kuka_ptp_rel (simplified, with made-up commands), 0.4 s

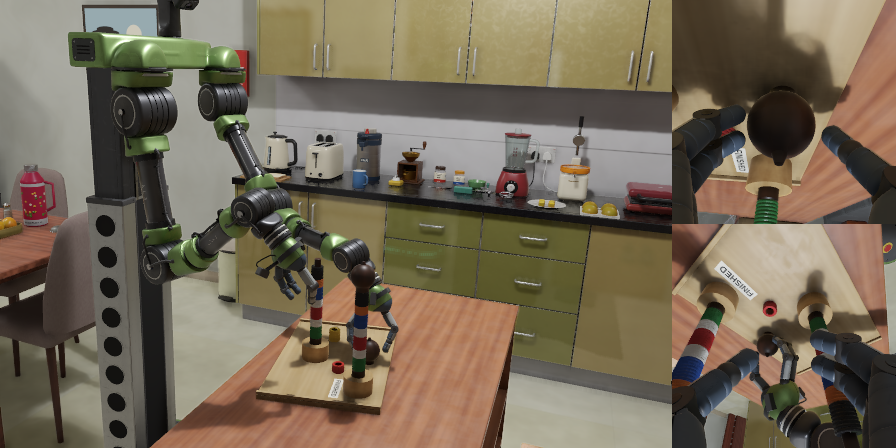R joints 20 4 125 10 -85 -158, 520 -300 1029, 19 34 -92, -87 50 0, 42, tips 0 -30 145, 12 29 147, -12 29 147. L joints -31 34 51 -12 -41 -129, 659 -159 859, 4 -39 -92, 100 9 0, 61, tips 0 40 145, 12 -39 147, -12 -39 146. Torso joints 678. Camera 922 -1560 1547, -24 94 -25, 97 26 3

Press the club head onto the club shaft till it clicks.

R: GRIP(42.3)
L: PTP_REL {A1 -0.07, A2 0.10, A3 -0.48, A4 -0.18, A5 0.35, A6 0.25}
L: GRIP(35.9)
L: SET_thumb({thumb_x 0.0, thumb_y -5.1, thumb_z 0.1})
L: SET_index({index_x 0.0, index_y 4.8, index_z 0.1})
L: SET_middle({middle_x 0.0, middle_y 5.1, middle_z 0.0})
